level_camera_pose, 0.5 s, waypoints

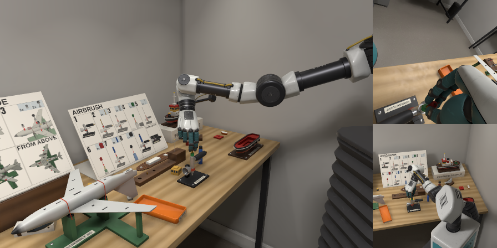R 24 397 942, 0 100 0, 8 0 -100, 2, tips 15 38 124, 24 54 125, 6 56 126, -10 43 56, -22 42 51. Base. Camera 538, 0 31 95, 100 0 0
R506599486500600500508500400002t500500500i500500500m500500500r500500500l500500500 B500500500

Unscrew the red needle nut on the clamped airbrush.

R505599486500600500509500400017t500493500i500510500m500507499r500499504l500499504
